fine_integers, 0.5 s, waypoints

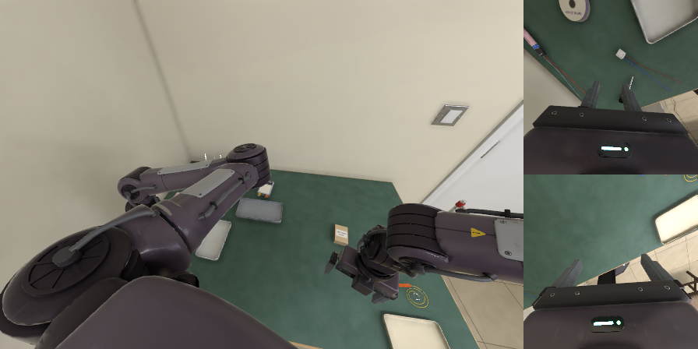R 368 -73 191, 0 0 -100, 0 -100 0, 110. L 176 505 114, -6 15 -99, -29 -95 -13, 40. Base. Head 33 43. Camera 125 47 712, 61 40 -68, 55 -84 0
36819,-7253,19059,31402,-1,-29,11000,17601,50512,11383,-29656,4298,1277,4010,0,0,0,5777,7499

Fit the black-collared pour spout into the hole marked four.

36814,-7239,19051,31413,1,-27,11000,9487,48372,9324,-29738,6964,3795,4010,2,-6,-2,5791,7525
